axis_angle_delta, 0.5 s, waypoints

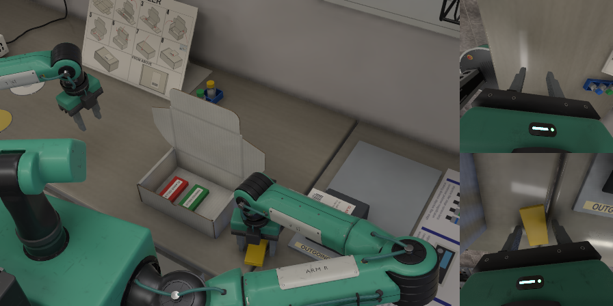R 394 -258 13, 0 0 -100, 19 -98 0, 65. L 531 279 147, 8 1 -100, 95 -29 7, 44. Base. Camera -341 -573 1177, 62 31 -72, 40 -92 -5

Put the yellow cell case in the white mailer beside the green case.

right position: 0.0 0.0 0.1; gripper: 2.5
left position: 0.0 0.0 0.0
base: 0.0 0.0 0.0
